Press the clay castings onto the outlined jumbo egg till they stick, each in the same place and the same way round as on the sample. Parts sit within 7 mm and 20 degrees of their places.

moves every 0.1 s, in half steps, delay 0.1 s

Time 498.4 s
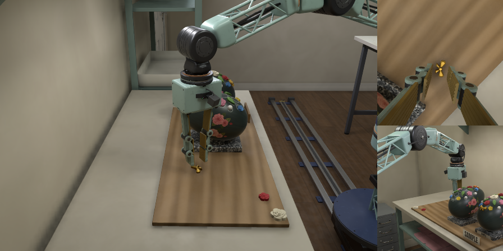C525 R507630471500600500413500452034e609518523

R500512500
R500524500499502502500
R498528499
R500520500500502500500
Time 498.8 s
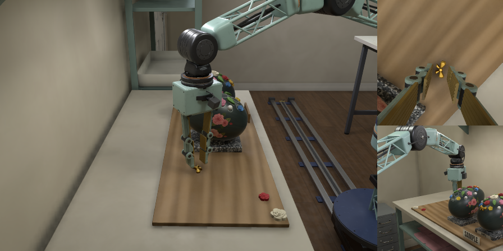C525 R507633471500600500412500452034e609519523

R500516500
R500512500
hold
hold
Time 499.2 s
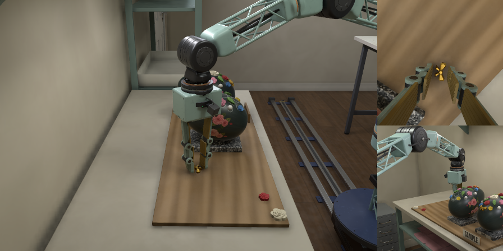C525 R507636471500600500412500453034e609521522

R500500500500500500485
hold
hold
hold
hold
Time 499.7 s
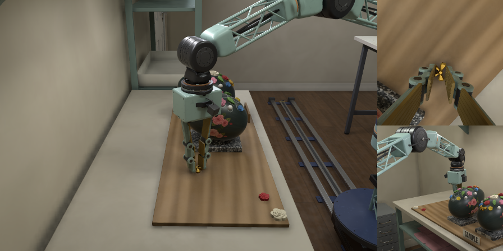C525 R507636471500600500412500453023e609521522

hold
R500490500500500500494
R500472500
R504448500500502504500
R510428499501508510500
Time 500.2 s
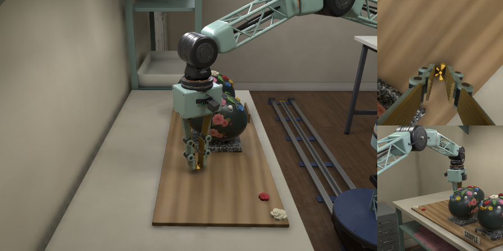C525 R507631471499600500412499453023e610516523

R520422498502512517500
R530434501504514521500
R537446503503516523500
R544450505502516524500
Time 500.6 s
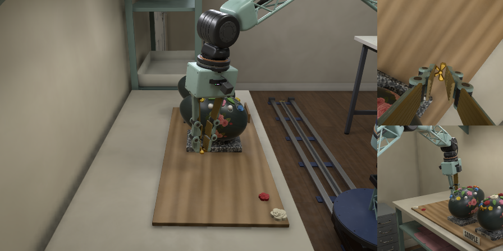C525 R513616471484599501408486463023e623490523

R549454508501518526500
R552460514500520528500
R553466517500520528500
R549472519501518526500
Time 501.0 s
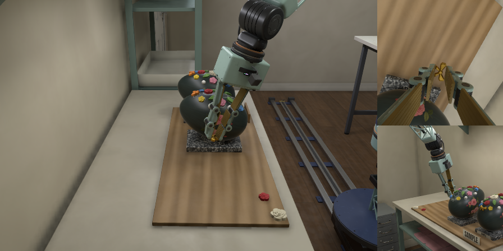C525 R524608474463593503409465476023e639466524

R543478518500518523500
R537482519500516521500
R536486521498514520500
R534488522496514519500
